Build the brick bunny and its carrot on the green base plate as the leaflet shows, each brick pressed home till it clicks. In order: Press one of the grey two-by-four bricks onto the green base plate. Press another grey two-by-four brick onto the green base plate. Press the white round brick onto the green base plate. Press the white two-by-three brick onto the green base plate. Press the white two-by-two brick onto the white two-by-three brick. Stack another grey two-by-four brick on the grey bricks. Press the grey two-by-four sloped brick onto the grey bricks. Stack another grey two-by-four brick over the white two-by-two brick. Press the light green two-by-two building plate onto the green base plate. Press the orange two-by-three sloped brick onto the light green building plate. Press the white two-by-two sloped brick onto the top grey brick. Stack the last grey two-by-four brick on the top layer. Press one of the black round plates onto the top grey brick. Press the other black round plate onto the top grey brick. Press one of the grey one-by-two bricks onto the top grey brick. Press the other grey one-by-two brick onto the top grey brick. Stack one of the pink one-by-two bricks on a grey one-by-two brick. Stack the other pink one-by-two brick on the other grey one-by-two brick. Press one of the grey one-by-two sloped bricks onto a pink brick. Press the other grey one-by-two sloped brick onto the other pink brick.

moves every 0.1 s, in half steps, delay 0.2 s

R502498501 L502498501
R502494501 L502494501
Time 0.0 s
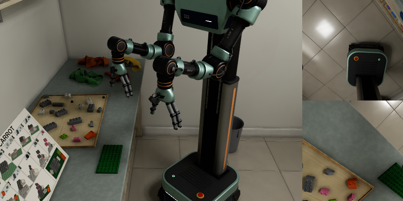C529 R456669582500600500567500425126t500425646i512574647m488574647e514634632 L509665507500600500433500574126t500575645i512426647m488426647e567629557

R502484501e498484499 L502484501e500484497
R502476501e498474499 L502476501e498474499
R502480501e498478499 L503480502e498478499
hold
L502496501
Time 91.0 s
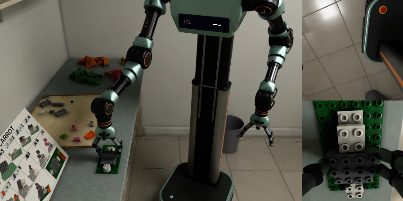C529 R447709506502600500600498496057t500463645i512537646m488537646e482621570 L627725549500600500411500546126t500575645i512426647m488426647e655610597

R502536506
R502532506
R502530506502500499500
R502520506
R501512504
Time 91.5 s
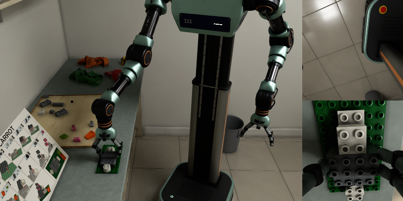C529 R447710506501600499600499497057t500463645i512538646m488538646e481620568 L628725549500600500411500546126t500575645i512426647m488426647e654610597

R501506504
R501502502
R501500502
hold
hold
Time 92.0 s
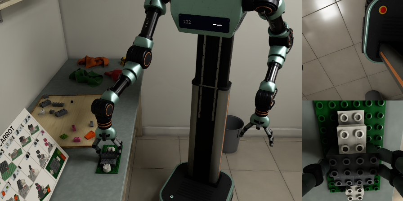C529 R447710506502600500600498497057t500463645i512538646m488538646e482621570 L627725549500600500411500546126t500575645i512426647m488426647e655610597

Rt500521495i500482497m500483497
Rt500507499i500494500m500494500
Rt500499500i500501500m500501500
Rt500498500i500502500m500502500
Rt500497500i500503500m500503500
Rt500497500i500504500m500504500
Rt500490500i500508500m500508500
Rt500492500i500506500
Rm500504500
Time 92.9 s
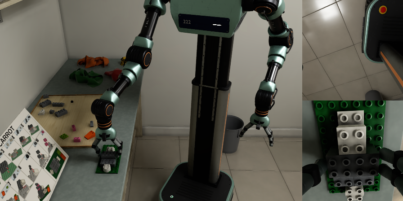C529 R447710506502600500600498497066t500459645i512542646m488542646e482621570 L627725548500600500411500546126t500575645i512426647m488426647e655610597

hold
R499494503
R499474503
R494452509500506500500
R472446533500528500500
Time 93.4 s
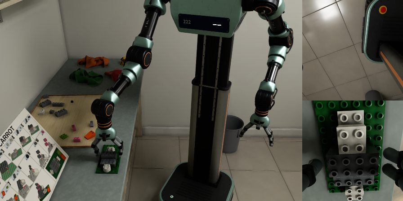C529 R447709506502600500600498497078t500452645i512547646m488547646e483622571 L627725548500600500411500546126t500575645i512426647m488426647e655610597

R445448558501550502500
R430456575501564502500t500500501
R423462580500570500500
R421464583500572500500
R420464582502572499500
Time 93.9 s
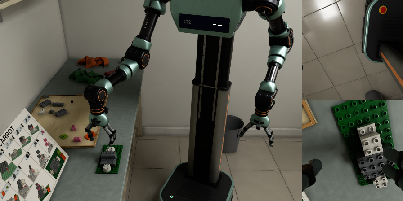C529 R435696519500600500591500458078t500451645i512547646m488547646e476626587 L627725549500600500411500546126t500575645i512426647m488426647e655610597

R423464580500572500500
R424464581500572500500
R426464580500570500500
R421462581500570500500
R423464580500570500500
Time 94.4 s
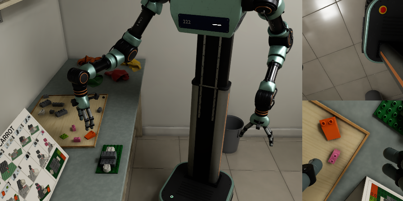C529 R413687542500600499544499410078t500452646i512547646m488547646e460621607 L627725549500600500411500546126t500575645i512426647m488426647e655610597

R425466578500570500500
R423464580501572502500
R426464580501572502500
R424462581500572500500
R425462578498570501500
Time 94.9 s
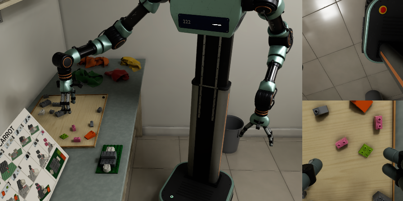C529 R392677564500600500477500403078t500452646i512547646m488547646e447608622 L627725549500600500411500546126t500575645i512426647m488426647e655610597

R428464576498568501500
R434468570500564500500
R449474553500548500500
R467480536501532502500
R485490517501516502500
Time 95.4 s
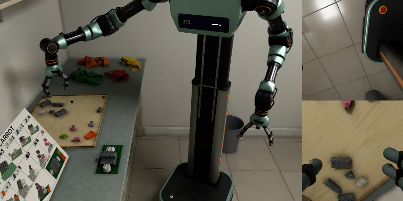C529 R373668585499600499424499436078t500452646i512547646m488547646e439596627 L627725549500600500411500546126t500575645i512426647m488426647e655610597

hold
hold
hold
hold
hold
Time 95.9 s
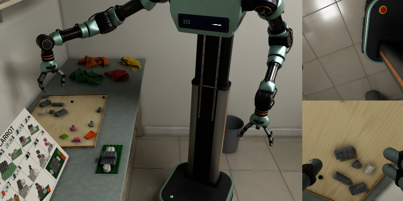C529 R369666588499600499417499444078t500452646i512547646m488547646e439595626 L627725549500600500411500546126t500575645i512426647m488426647e655610597

R504496499
hold
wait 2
B502497502
B509489509
B520478517
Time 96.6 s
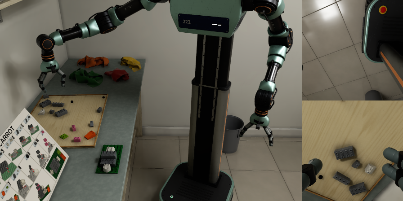C529 R370666588499600499417499444078t500452646i512547646m488547646e438595626 L627725549500600500411500546126t500575645i512426647m488426647e654610597

B529468525
B535461531
B537458533
B537459532
B533463529
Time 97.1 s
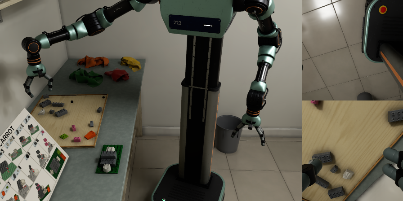C529 R351666565499600499423499437078t500452646i512547646m488547646e414595607 L611725549500600500408500538126t500575645i512426647m488426647e631610599

B526471523
R512490503 B516482515
hold
hold
hold
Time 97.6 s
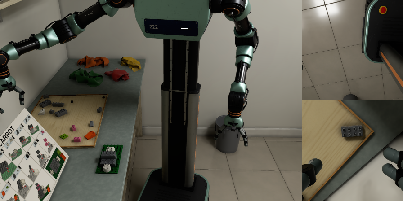C529 R333667540499600500428499430078t500452646i512547646m488547646e396594592 L594725546501600501405500530126t500575645i512426647m488426647e614610599

hold
hold
hold
hold
hold
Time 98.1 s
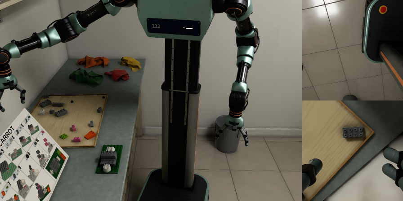C529 R335666542499600499428499430078t500452646i512547646m488547646e396595591 L595725547500600500405500530126t500575645i512426647m488426647e614610599

hold
hold
R503498501
R500506500e500508500 L500506500e498506501
R502518499e500518500 L500518500e498520501
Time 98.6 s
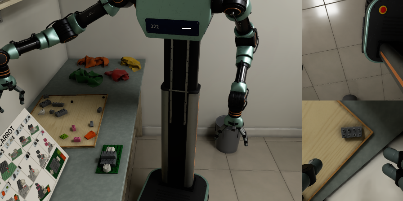C529 R335666541499600499428499430078t500452646i512547646m488547646e396595591 L595725547500600500405500530126t500575645i512426647m488426647e614610599

R502530499e500532500 L500530500e500532500
R503540501e501542497 L502542499e499542498
R503548501e502546495 L502552499e496548495
R503544501e501544497 L503548501e497544497
R502536499e500538500 L503538501e500538500
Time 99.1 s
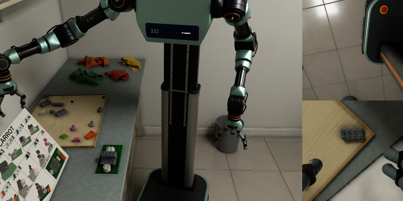C529 R335675541499600499428499430078t500452646i512547646m488547646e397604590 L595733547500600500405500530126t500575645i512426647m488426647e613619599

R503536501e500540500 L503538501e500540500
R503538501e500540500 L502540499e500540500
R503534501e498538501 L502538499e500540500
R502534499e500538500 L500536500e501538502
R501538502e500542500 L501540502e500540500
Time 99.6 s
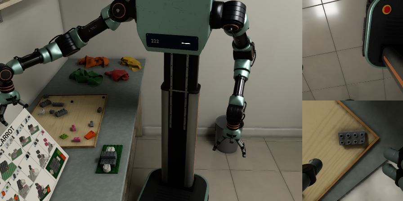C529 R335686541499600499428499430078t500452646i512547646m488547646e397615591 L595745547500600500405500530126t500575645i512426647m488426647e613630598

R503538501e500542500 L503540501e500540500
R503536501e500540500 L503540501e500540500
R502536499e500540500 L502540499e500540500
R502536499e500540500 L502538499e500540500
R503532501e499538503 L502534499e503536503
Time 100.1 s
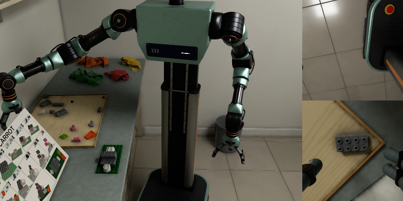C529 R335697541499600499428499430078t500452646i512547646m488547646e397626590 L595756547500600500405500530126t500575645i512426647m488426647e613641599

R503522501e496530506 L501524502e506530504
hold
L503502501
hold
hold
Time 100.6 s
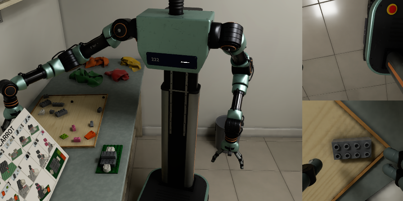C529 R335703541499600499428499430078t500452646i512547646m488547646e396632591 L595762547500600500405500530126t500575645i512426647m488426647e614647599

R502500499
R502502499 L500500500
R504518498500498500500
R505536496500496500500
R505544496
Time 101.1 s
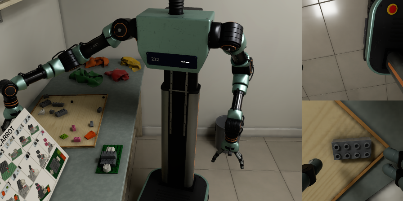C529 R335704541499600499428499430078t500452646i512547646m488547646e397633590 L595762547500600500405500530126t500575645i512426647m488426647e614647599

R504542498
R503526501
hold
hold
hold
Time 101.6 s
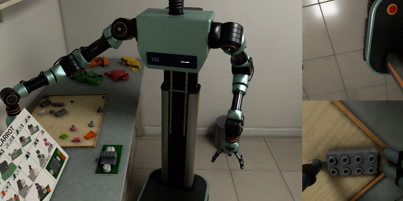C529 R335714541499600499429499429078t500452646i512547646m488547646e399637586 L595762547500600500405500530126t500575645i512426647m488426647e614647599

hold
R500498500
hold
R500498500
hold
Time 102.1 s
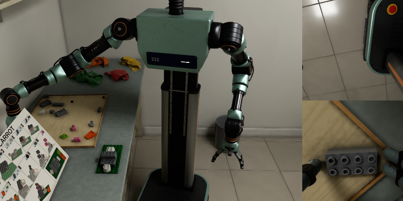C529 R335714541499600499429499429078t500452646i512547646m488547646e399637585 L595762547500600500405500530126t500575645i512426647m488426647e614647599

hold
Rt500503499i500496500m500496500
Rt500505499i500494500m500494500
Rt500504500
Rt500505500i500495500m500495500
Rt500505500i500495500m500495500
Rt500505500i500495500m500495500
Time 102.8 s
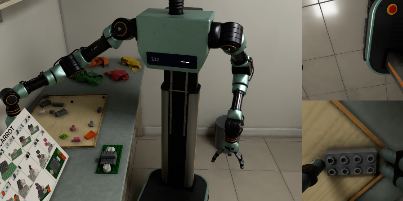C529 R335714541499600499429499429069t500456645i512542646m488542646e399637585 L595762547500600500405500530126t500575645i512426647m488426647e614647599

Rt500505500i500495500m500495500
Rt500500501i500495500m500495500
Rt500509499i500494499m500494499
Rt500520496i500487498m500487498
R503494501t500530492i500480496m500480496
R503474501498500501500
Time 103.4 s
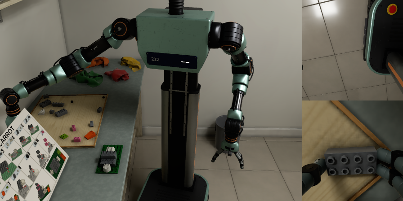C529 R335714541499600499429499429061t500459646i512537646m488537646e399637585 L595762547500600500405500530126t500575645i512426647m488426647e614647599

R509450500t500529492i500477495m500478495
R541452495497504499500m500477495
R581472491497510497500
R606484488497512493500
R618486486496514491500
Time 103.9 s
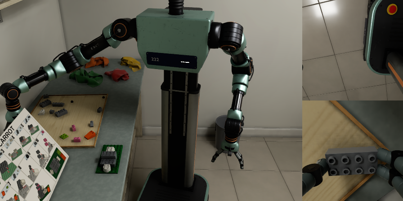C529 R341706540499600498428498431058t500462645i512536646m488536646e397631598 L595762547500600500405500530126t500575645i512426647m488426647e613647599

R620488485495514493500
R620488485497514493500
R622488484496514491500
R620488485496514491500
R621488482496514491500
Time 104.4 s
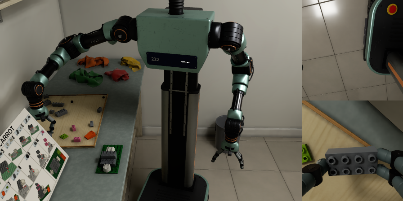C529 R373703535504600495420500440057t500462645i512536646m488536646e393617610 L595762547500600500405500530126t500575645i512426647m488426647e613647599

R617488477494514492500
R600492469494514492500
R573494457495514493500
R560496448496514495500
R552498434494514496500
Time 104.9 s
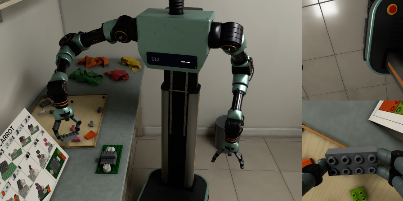C529 R403701528510599489413503452057t500462645i512536646m488536646e400630611 L595762547500600500405500530126t500575645i512426647m488426647e613647599

R545500417494514496500
R540500406494516496500
R540500397491518495500
R543500389491518495500
R546500390491518495500
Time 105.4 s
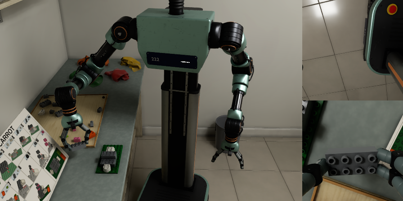C529 R415701506512598482407505465057t500462645i512536646m488536646e422660591 L595762547500600500405500530126t500575645i512426647m488426647e613647599

R544500391494520496500
R541500388499522498500
R534500393507522501500
R527500403518524507500
R521498412528524514500
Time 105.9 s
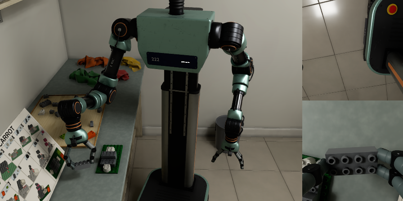C529 R425701478512596476402508481057t500462645i512536646m488536646e440666565 L595762547500600500405500530126t500575645i512426647m488426647e613647599

R515498430529522516500
R509496446523518514500
R503498472513510510500
R500496491504504505500
hold
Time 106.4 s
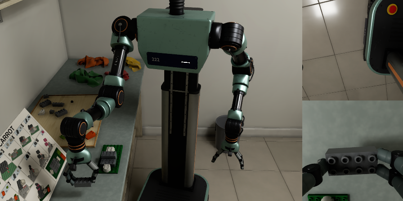C529 R429701455499600499400499503057t500462645i512536646m488536646e452650531 L595762546500600501405500530126t500575645i512426647m488426647e613647599

hold
hold
hold
R499500503
hold
